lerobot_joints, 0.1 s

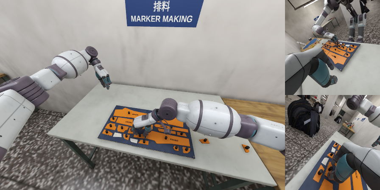R joints 96 37 -89 117 82 -47 -18, 524 93 51, -2 9 -100, -6 99 9, 14, tips 21 33 153, 23 82 155, 9 53 88. L joints 103 46 -67 53 115 -107 -103, 786 424 175, -4 -6 -100, 43 90 -7, 13, tips 21 -35 154, 23 -81 155, 9 -54 92. Torso joints 437. Base. Camera 220 17 603, 76 15 -63, 20 -98 0
{"right_j1.pos": 96.2, "right_j2.pos": 36.8, "right_j3.pos": -88.9, "right_j4.pos": 117.0, "right_j5.pos": 82.3, "right_j6.pos": -46.9, "right_j7.pos": -18.1, "right_grip.pos": 12, "right_thumb_x.pos": 21.1, "right_thumb_y.pos": 33.2, "right_thumb_z.pos": 153.3, "right_index_x.pos": 23.0, "right_index_y.pos": 81.6, "right_index_z.pos": 154.7, "right_middle_x.pos": 9.0, "right_middle_y.pos": 53.3, "right_middle_z.pos": 87.8, "left_j1.pos": 103.2, "left_j2.pos": 46.2, "left_j3.pos": -67.2, "left_j4.pos": 53.3, "left_j5.pos": 114.7, "left_j6.pos": -106.9, "left_j7.pos": -103.0, "left_grip.pos": 11, "left_thumb_x.pos": 21.0, "left_thumb_y.pos": -34.6, "left_thumb_z.pos": 153.5, "left_index_x.pos": 23.3, "left_index_y.pos": -81.2, "left_index_z.pos": 154.9, "left_middle_x.pos": 8.9, "left_middle_y.pos": -54.2, "left_middle_z.pos": 92.5, "t1.pos": 437.3, "forward.pos": 0.0, "left.pos": 0.0, "turn_left.pos": 0.0}

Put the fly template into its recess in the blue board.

{"right_j1.pos": 98.1, "right_j2.pos": 38.8, "right_j3.pos": -88.4, "right_j4.pos": 118.2, "right_j5.pos": 86.3, "right_j6.pos": -47.8, "right_j7.pos": -21.1, "right_grip.pos": 11, "right_thumb_x.pos": 21.2, "right_thumb_y.pos": 34.1, "right_thumb_z.pos": 153.3, "right_index_x.pos": 23.1, "right_index_y.pos": 81.5, "right_index_z.pos": 154.8, "right_middle_x.pos": 8.0, "right_middle_y.pos": 54.3, "right_middle_z.pos": 91.1, "left_j1.pos": 103.2, "left_j2.pos": 46.2, "left_j3.pos": -67.1, "left_j4.pos": 53.5, "left_j5.pos": 114.7, "left_j6.pos": -106.9, "left_j7.pos": -102.9, "left_grip.pos": 11, "left_thumb_x.pos": 21.0, "left_thumb_y.pos": -34.7, "left_thumb_z.pos": 153.5, "left_index_x.pos": 23.2, "left_index_y.pos": -81.1, "left_index_z.pos": 154.9, "left_middle_x.pos": 8.1, "left_middle_y.pos": -54.3, "left_middle_z.pos": 92.1, "t1.pos": 437.0, "forward.pos": -0.1, "left.pos": -0.1, "turn_left.pos": 0.0}
